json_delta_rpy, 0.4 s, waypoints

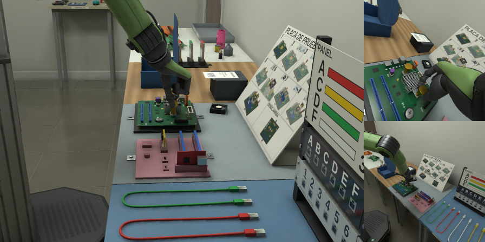R 348 -433 872, -3 2 -100, 98 18 -2, 0, tips 1 37 124, 29 59 126, 7 44 70, -10 41 62. Base. Camera -94 -1434 1273, 39 83 -39, 91 -42 2

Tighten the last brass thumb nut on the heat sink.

{"arm": {"position": {"x": 0.1, "y": 0.0, "z": -0.1}, "rotation": {"roll": 0.0, "pitch": -0.1, "yaw": 0.0}, "thumb": {"thumb_x": 12.8, "thumb_y": 8.3, "thumb_z": -1.4}, "index": {"index_x": -7.0, "index_y": -9.6, "index_z": -3.1}, "middle": {"middle_x": 0.0, "middle_y": 0.0, "middle_z": -0.8}, "ring": {"ring_x": 0.0, "ring_y": 0.0, "ring_z": 0.1}}}
